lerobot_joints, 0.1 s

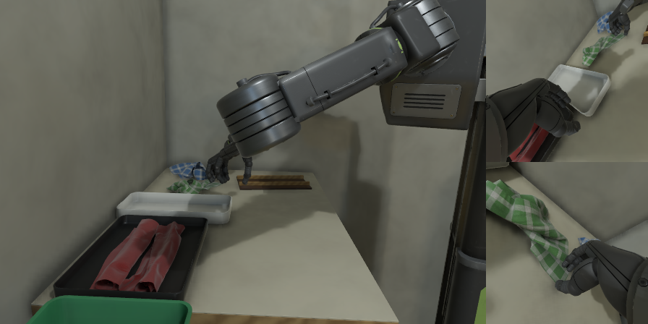R joints 73 24 -112 59 51 -31 60, 658 -165 16, 1 -3 -100, 99 13 1, 25, tips 12 20 105, 18 59 106, 3 58 106, -11 59 103, -23 60 92. L joints 55 50 -82 129 25 -81 83, 438 129 128, 0 -4 -100, -100 -2 0, 37, tips 12 -15 104, 17 -64 105, 3 -64 105, -11 -65 102, -23 -66 92. Torso joints 833. Base. Camera 66 878 373, 41 -88 -24, -90 -43 2
{"right_j1.pos": 73.2, "right_j2.pos": 24.3, "right_j3.pos": -111.6, "right_j4.pos": 59.2, "right_j5.pos": 50.6, "right_j6.pos": -31.0, "right_j7.pos": 59.7, "right_grip.pos": 32, "right_thumb_x.pos": 12.2, "right_thumb_y.pos": 20.5, "right_thumb_z.pos": 104.6, "right_index_x.pos": 17.6, "right_index_y.pos": 58.7, "right_index_z.pos": 105.5, "right_middle_x.pos": 3.4, "right_middle_y.pos": 58.3, "right_middle_z.pos": 105.6, "right_ring_x.pos": -10.8, "right_ring_y.pos": 58.6, "right_ring_z.pos": 102.5, "right_little_x.pos": -23.0, "right_little_y.pos": 60.5, "right_little_z.pos": 91.8, "left_j1.pos": 55.3, "left_j2.pos": 50.0, "left_j3.pos": -81.7, "left_j4.pos": 129.5, "left_j5.pos": 25.0, "left_j6.pos": -81.1, "left_j7.pos": 82.8, "left_grip.pos": 46, "left_thumb_x.pos": 12.4, "left_thumb_y.pos": -14.9, "left_thumb_z.pos": 104.3, "left_index_x.pos": 17.4, "left_index_y.pos": -64.4, "left_index_z.pos": 105.1, "left_middle_x.pos": 3.5, "left_middle_y.pos": -64.2, "left_middle_z.pos": 105.2, "left_ring_x.pos": -10.9, "left_ring_y.pos": -64.7, "left_ring_z.pos": 102.4, "left_little_x.pos": -22.7, "left_little_y.pos": -66.4, "left_little_z.pos": 92.1, "t1.pos": 832.9, "forward.pos": 0.0, "left.pos": 0.0, "turn_left.pos": 0.0}

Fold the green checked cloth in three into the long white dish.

{"right_j1.pos": 72.9, "right_j2.pos": 23.6, "right_j3.pos": -111.6, "right_j4.pos": 57.8, "right_j5.pos": 51.3, "right_j6.pos": -30.5, "right_j7.pos": 58.9, "right_grip.pos": 32, "right_thumb_x.pos": 12.2, "right_thumb_y.pos": 20.3, "right_thumb_z.pos": 104.6, "right_index_x.pos": 17.5, "right_index_y.pos": 58.8, "right_index_z.pos": 105.9, "right_middle_x.pos": 3.4, "right_middle_y.pos": 58.2, "right_middle_z.pos": 105.7, "right_ring_x.pos": -10.7, "right_ring_y.pos": 58.7, "right_ring_z.pos": 102.5, "right_little_x.pos": -22.9, "right_little_y.pos": 60.6, "right_little_z.pos": 91.8, "left_j1.pos": 55.3, "left_j2.pos": 50.0, "left_j3.pos": -81.7, "left_j4.pos": 129.5, "left_j5.pos": 25.0, "left_j6.pos": -81.1, "left_j7.pos": 82.8, "left_grip.pos": 45, "left_thumb_x.pos": 12.6, "left_thumb_y.pos": -14.7, "left_thumb_z.pos": 104.3, "left_index_x.pos": 17.3, "left_index_y.pos": -64.4, "left_index_z.pos": 105.1, "left_middle_x.pos": 3.5, "left_middle_y.pos": -63.8, "left_middle_z.pos": 105.2, "left_ring_x.pos": -10.8, "left_ring_y.pos": -64.7, "left_ring_z.pos": 102.4, "left_little_x.pos": -22.7, "left_little_y.pos": -66.5, "left_little_z.pos": 92.1, "t1.pos": 832.9, "forward.pos": 0.0, "left.pos": -0.1, "turn_left.pos": 0.0}
